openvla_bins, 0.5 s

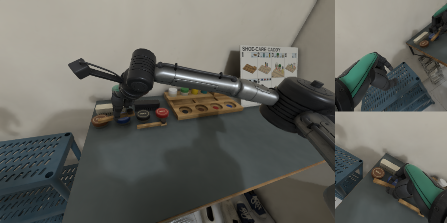R -168 11 406, -34 79 50, -37 -61 70, 1, tips 15 36 124, 16 59 125, 6 44 65, -10 41 58, -21 41 53. L -419 40 182, 1 64 77, 10 77 -63, 14, tips 15 -26 124, 15 -68 125, 6 -43 74, -10 -40 66, -21 -39 60. Base. Head -17 22. Camera 325, 7 -82 -57

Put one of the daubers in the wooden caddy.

205 99 135 169 121 85 0 128 129 128 128 127 128 128 128 128 127 129 128 128 128 128 128 128 128 128 128 128 38 128 128 128 128 128 128 128 128 128 128 128 128 128 128 128 128 128 128 128 128
